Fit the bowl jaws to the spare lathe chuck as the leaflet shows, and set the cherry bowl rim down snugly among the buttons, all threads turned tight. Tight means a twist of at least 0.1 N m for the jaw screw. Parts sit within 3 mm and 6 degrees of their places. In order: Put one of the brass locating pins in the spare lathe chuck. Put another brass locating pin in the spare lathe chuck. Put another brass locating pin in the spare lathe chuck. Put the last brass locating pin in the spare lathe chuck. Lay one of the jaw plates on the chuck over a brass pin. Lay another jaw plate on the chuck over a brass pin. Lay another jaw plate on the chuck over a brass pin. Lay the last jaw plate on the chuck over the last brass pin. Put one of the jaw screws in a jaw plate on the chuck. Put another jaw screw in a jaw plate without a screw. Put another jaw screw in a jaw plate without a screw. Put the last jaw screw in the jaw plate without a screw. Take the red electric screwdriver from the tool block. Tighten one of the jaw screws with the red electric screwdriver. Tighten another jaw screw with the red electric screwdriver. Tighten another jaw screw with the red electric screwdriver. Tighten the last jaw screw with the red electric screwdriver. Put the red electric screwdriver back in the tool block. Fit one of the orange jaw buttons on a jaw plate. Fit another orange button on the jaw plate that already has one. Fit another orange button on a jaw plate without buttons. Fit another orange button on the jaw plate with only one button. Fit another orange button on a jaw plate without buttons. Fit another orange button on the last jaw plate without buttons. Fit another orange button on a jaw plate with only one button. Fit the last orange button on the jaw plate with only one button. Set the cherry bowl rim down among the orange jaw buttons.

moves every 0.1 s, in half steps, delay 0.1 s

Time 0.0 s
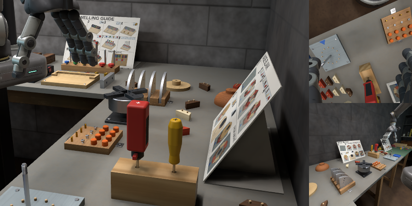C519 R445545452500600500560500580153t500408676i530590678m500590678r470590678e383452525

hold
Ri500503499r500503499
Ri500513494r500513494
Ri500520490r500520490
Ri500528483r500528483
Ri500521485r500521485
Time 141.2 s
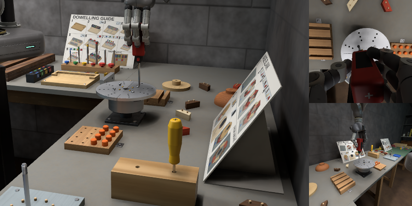C519 R489548558501600494480494402037t500474674i530520676m500534678r470522677e401434571

R499514502
hold
hold
hold
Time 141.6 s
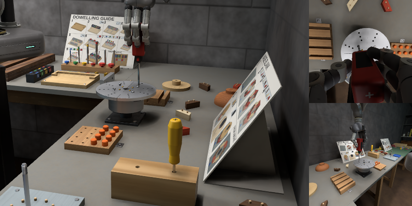C519 R489548558501600494480494402037t500474674i530520676m500534678r470522677e402434571

hold
R497512500
hold
hold
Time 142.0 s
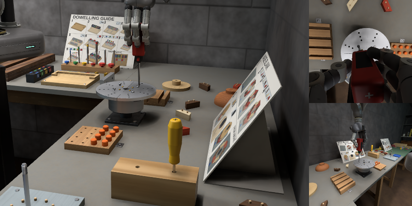C519 R489548558501600494480494402037t500474674i530520676m500534678r470522677e401434571

hold
R499506502502494501500
R499500502502488501500
R499498502500486500500
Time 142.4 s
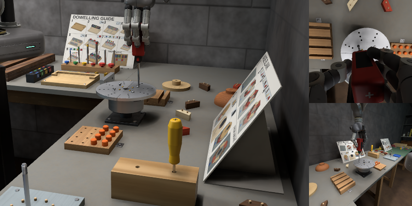C519 R489548558500600494482494402037t500474674i530520676m500534679r470522677e401434571

R497494500500486500500
R497484500
R500478500500502500500
R502482501499512502500
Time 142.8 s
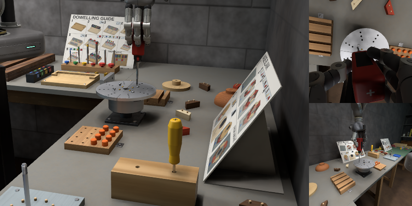C519 R489546558501600494491494401037t500474674i530520676m500534679r470522677e400433570

R500490503498518503500
R502500504496512502500
R500508503497506500500
hold
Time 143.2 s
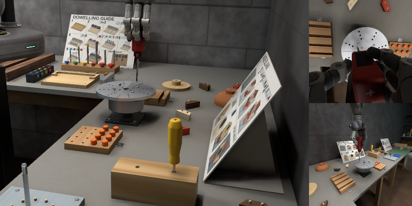C519 R489545559499600492481492402037t500474674i530520676m500534679r470522677e401434572

R498502499t500512497i500500501m500483496
hold
hold
hold
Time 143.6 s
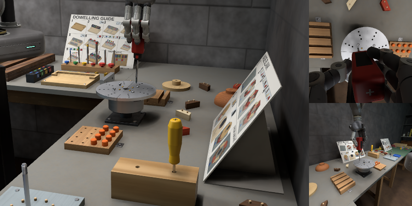C519 R489546558499600492481492402037t500474675i530520676m500534679r470522677e401434572

Rt500511496i500501500r500497499
Rt500510497m500484496
R496498502498500499500t500509497i500502500r500498499
R492496504498500496500i500502501m500485497
R490494503497500493500t500508498
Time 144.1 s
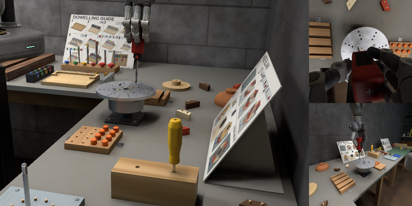C519 R489546559499600491480491402038t500474675i530521676m500534679r470522677e400433572

R493492503497500493500
R500496500498500496500
R508498496
Rm500486497r500499500
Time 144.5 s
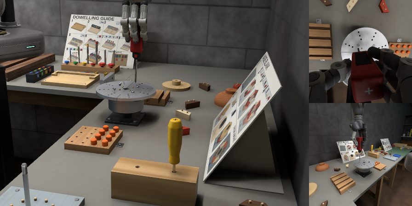C519 R488545559503599490480491402038t500473676i530522677m500534679r470522677e397432571

Rt500508497m500487497
R500496500r500500501
Rt500507498i500501500
hold
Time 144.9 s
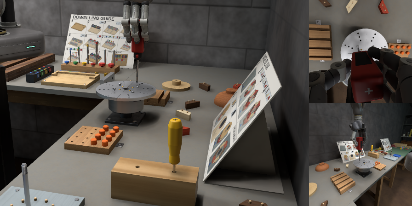C519 R489545559503599490480491402038t500473675i530522677m500534679r470522677e398433571

Rr500500499
R498500499
R500502500
R500506500
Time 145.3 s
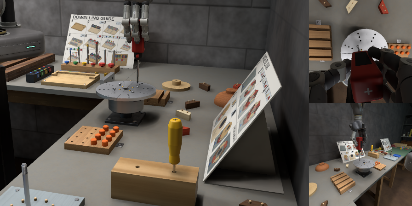C519 R489545559503599490480491402038t500472676i530522677m500534679r470522677e398433571

R500506500
R500506500
R500508500
R497510500
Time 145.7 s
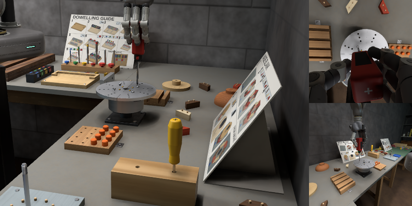C519 R489547559503599490480491402038t500472676i530522677m500534679r470522677e399433572

R497508500
R497510500t500508497
R500512500t500509497
Ri500499500
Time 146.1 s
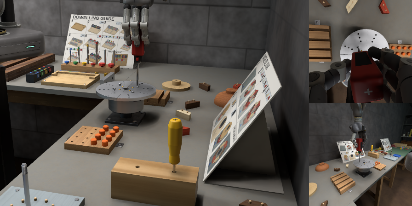C519 R489549559504599490480491402038t500473675i530522677m500534679r470522677e399433572

Rt500509497m500485497r500498500
Rt500510497
hold
hold
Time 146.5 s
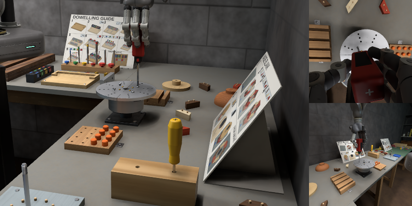C519 R489549559504599490481490402038t500473675i530522677m500534679r470523677e400434572

R497508500
hold
hold
hold
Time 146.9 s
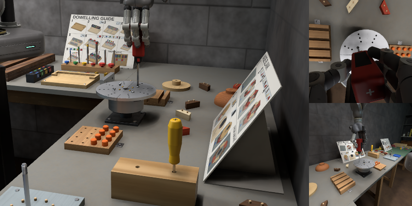C519 R489549559504599489482490402038t500473675i530522677m500534679r470522677e399433572

R498508499
hold
hold
hold
R498510499
hold
hold
hold
hold
R497512500
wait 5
